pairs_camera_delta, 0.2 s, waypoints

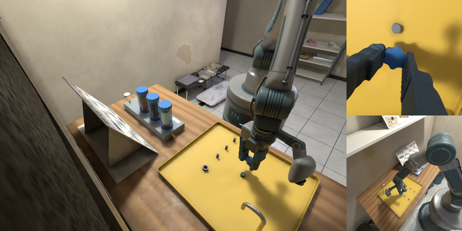R 270 168 572, 7 81 59, 48 48 -73, 29. Base. Camera 569, -4 -77 -64

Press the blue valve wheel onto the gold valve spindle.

position x=-33 y=-42 z=+5 rotation rx=-0.1 ry=+0.1 rz=-0.1 grip=-29 | base forward=+0 left=+1 turn_left=+0.0
